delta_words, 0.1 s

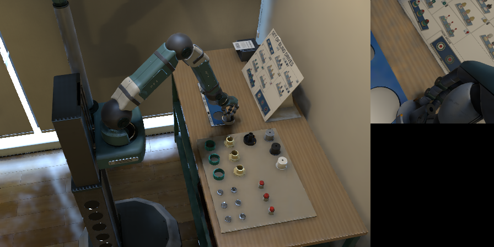R 197 1367 1374, 0 100 0, 83 0 56, 12, tips 15 32 124, 25 57 126, 6 60 125. Base. Camera 1434, -1 72 69, 100 1 0

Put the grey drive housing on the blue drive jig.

R left 4 up 19 away 9 ccw 1 close 12t501512496i499494498m500495498
